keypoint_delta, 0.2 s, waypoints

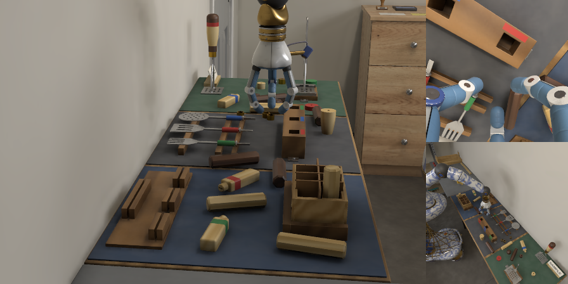R 132 397 1453, 1 100 -1, -12 -1 -99, 38, tips 0 -28 147, 24 13 146, -23 14 147. Base. Camera 512, 0 32 95, 100 0 0

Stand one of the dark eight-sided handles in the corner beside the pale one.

R491506550500500506497501497i501500501m500500500 B500500500
